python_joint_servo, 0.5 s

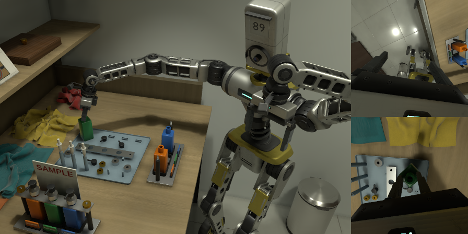R joints 90 61 -101 42 -87 69 19, 518 -617 134, 20 -15 -97, -60 -80 0, 36. L joints 154 44 -123 95 -46 103 -137, 370 235 443, 0 0 -100, 0 -100 0, 110. Torso joints 439. Base. Camera 1058 590 977, -57 -61 -55, -74 67 4
right.servo_j([1.574, 1.064, -1.758, 0.741, -1.519, 1.206, 0.328])
right.gripper.move(0.036)
left.servo_j([2.694, 0.762, -2.143, 1.662, -0.804, 1.800, -2.385])
left.gripper.move(0.110)
torso.move(0.439)
base.move(0.000, 0.000, 0.000)

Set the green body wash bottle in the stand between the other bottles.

right.servo_j([1.564, 1.062, -1.757, 0.738, -1.517, 1.197, 0.327])
right.gripper.move(0.019)
